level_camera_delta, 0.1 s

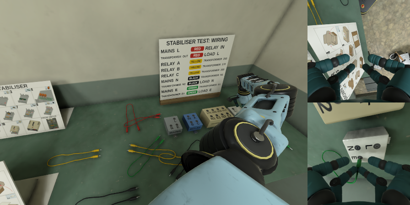R 570 541 507, 37 92 -10, -2 12 99, 33, tips 19 -24 109, 19 24 109, -19 6 128, -19 -11 130. L -523 297 -36, 0 100 0, -3 0 -100, 32, tips 19 24 109, 19 -24 109, -19 -17 131, -19 16 131. Base. Head -46 44. Camera 628, 0 69 72, 100 0 0

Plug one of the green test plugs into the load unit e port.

R498511500500500500500i500500500m500488493r500513494 L500500500500500500501t500500500i500500500r500500500 B500500500 E501500
